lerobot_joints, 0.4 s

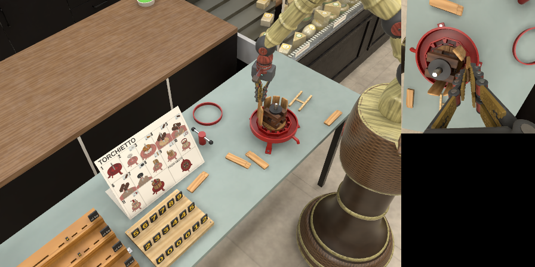R joints -3 30 13 106 1 31 94, 580 30 208, 0 1 -100, 100 -5 0, 7. Torso joints 414. Base. Camera 249 1228 1415, 31 -57 -76, -91 -42 -5
{"j1.pos": -2.7, "j2.pos": 30.4, "j3.pos": 12.9, "j4.pos": 105.8, "j5.pos": 1.5, "j6.pos": 30.7, "j7.pos": 94.2, "grip.pos": 5, "t1.pos": 414.5, "forward.pos": 0.0, "left.pos": 0.0, "turn_left.pos": 0.0}

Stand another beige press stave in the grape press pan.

{"j1.pos": -2.6, "j2.pos": 30.2, "j3.pos": 13.0, "j4.pos": 106.1, "j5.pos": 1.4, "j6.pos": 30.5, "j7.pos": 94.3, "grip.pos": 0, "t1.pos": 414.5, "forward.pos": 0.0, "left.pos": -0.1, "turn_left.pos": 0.0}
